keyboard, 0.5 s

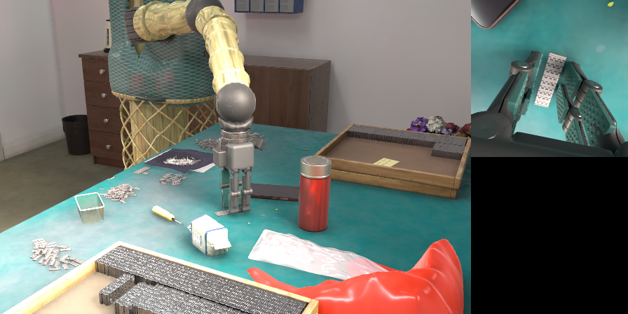R 1 471 1062, 0 100 -1, 41 -1 -91, 29. Camera 495, 0 32 95, 100 0 0

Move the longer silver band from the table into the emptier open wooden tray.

> f9 x16
